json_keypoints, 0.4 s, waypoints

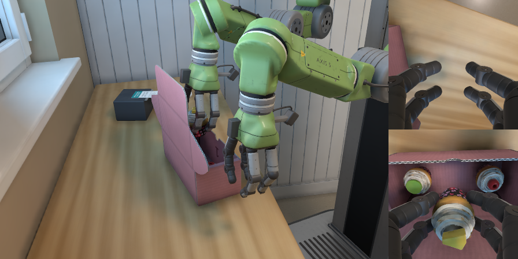R 553 1 944, 17 0 -99, -1 100 0, 33, tips 18 -24 146, 18 24 146, -18 26 146, -18 -25 147. L 549 243 926, 11 0 -99, -2 100 0, 30, tips 18 23 147, 18 -23 147, -18 -23 147, -18 23 147. Base. Camera 816 722 1326, -29 -84 -46, -93 36 -6
{"right": {"points": [532.7, 0.8, 1062.5, 553.4, -25.1, 944.2, 552.8, 27.5, 944.3], "thumb": [18.3, -24.5, 145.8], "index": [18.4, 24.1, 146.0], "middle": [-18.4, 26.1, 146.3], "ring": [-18.4, -25.3, 146.5]}, "left": {"points": [536.2, 242.9, 1045.1, 548.3, 267.4, 925.7, 549.3, 217.8, 925.9], "thumb": [18.4, 22.7, 146.7], "index": [18.4, -22.9, 146.6], "middle": [-18.4, -22.8, 146.8], "ring": [-18.4, 22.8, 146.6]}, "base": [0.0, 0.0, 0.000]}

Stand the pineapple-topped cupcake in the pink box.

{"right": {"points": [534.4, 2.4, 1001.9, 555.1, -16.0, 883.6, 554.6, 21.6, 883.7], "thumb": [18.3, -22.8, 145.4], "index": [18.4, 21.1, 145.0], "middle": [-18.4, 21.1, 145.2], "ring": [-18.4, -20.3, 145.4]}, "left": {"points": [536.1, 242.6, 1045.3, 548.3, 267.4, 925.9, 549.3, 217.4, 926.0], "thumb": [18.4, 23.1, 146.9], "index": [18.4, -23.2, 146.7], "middle": [-18.4, -23.2, 146.9], "ring": [-18.4, 23.2, 146.7]}, "base": [0.0, 0.1, 0.000]}
